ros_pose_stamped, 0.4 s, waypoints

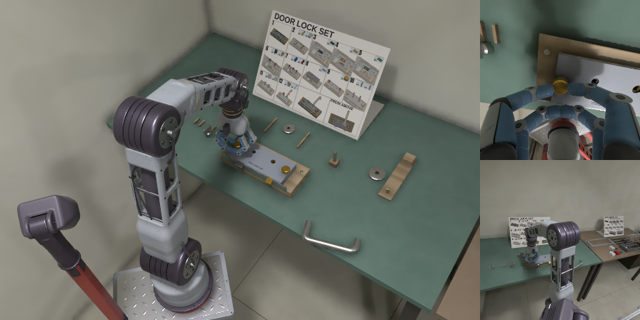R 644 -226 65, -6 8 -100, -58 -81 -3, 18, tips 17 -16 131, 18 18 130, -18 5 129, -18 -5 129. Base. Camera -295 -185 1143, 64 -3 -77, -17 -98 -10
pose: {position: {x: 0.6437, y: -0.2257, z: 0.0654}, orientation: {x: -0.952, y: 0.303, z: 0.041, w: 0.027}}
gripper: {position: 0.0177}
thumb: {thumb_x: 0.0170, thumb_y: -0.0155, thumb_z: 0.1312}
index: {index_x: 0.0184, index_y: 0.0182, index_z: 0.1303}
middle: {middle_x: -0.0184, middle_y: 0.0051, middle_z: 0.1289}
ring: {ring_x: -0.0184, ring_y: -0.0050, ring_z: 0.1291}
base: {forward: 0.0000, left: 0.0000, turn_left: 0.000}

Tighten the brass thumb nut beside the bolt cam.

pose: {position: {x: 0.6513, y: -0.2201, z: 0.0626}, orientation: {x: -0.840, y: 0.541, z: 0.047, w: 0.018}}
gripper: {position: 0.0028}
thumb: {thumb_x: 0.0187, thumb_y: 0.0061, thumb_z: 0.1130}
index: {index_x: 0.0174, index_y: -0.0108, index_z: 0.1103}
middle: {middle_x: -0.0184, middle_y: -0.0209, middle_z: 0.1069}
ring: {ring_x: -0.0184, ring_y: 0.0210, ring_z: 0.1062}
